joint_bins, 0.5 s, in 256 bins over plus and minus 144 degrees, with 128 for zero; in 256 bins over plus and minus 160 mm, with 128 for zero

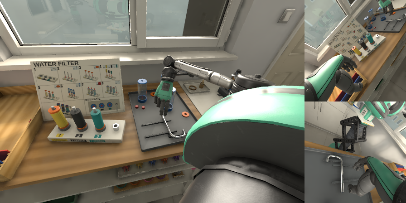R joints 35 75 -33 79 110 -105 -118, 361 -456 107, 0 1 -100, -48 88 1, 51, tips 15 14 124, 24 80 126, 6 80 125, -10 40 66, -21 39 59. L joints -51 124 57 105 118 -47 -16, 496 154 262, -1 -1 -100, -58 81 0, 50, tips 15 -14 124, 21 -79 125, 4 -79 125, -12 -80 122, -27 -82 109. Torso joints 296. Base. Head -45 37. Camera 93 -62 542, 52 -57 -64, -71 -70 5

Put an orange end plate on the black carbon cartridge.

127 127 127 109 123 125 109 137 128 128 128 128 128 128 128 128 128 128 128 128 128 128 128 128 128 128 128 128 128 128 133 128 128 128 128 128 128 128 128 128 128 128 128 128 128 128 128 128 128 128 128 128
